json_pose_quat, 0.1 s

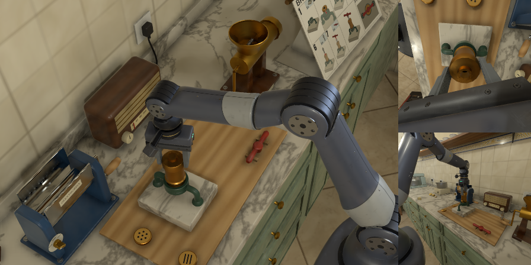R 581 94 193, 0 1 -100, 92 40 1, 58. Base. Camera 15 715 1296, 39 -51 -77, -83 -56 -5
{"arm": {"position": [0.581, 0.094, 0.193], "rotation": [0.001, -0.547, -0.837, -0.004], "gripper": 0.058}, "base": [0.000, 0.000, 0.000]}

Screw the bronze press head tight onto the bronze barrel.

{"arm": {"position": [0.581, 0.094, 0.192], "rotation": [0.002, -0.726, -0.688, 0.002], "gripper": 0.048}}
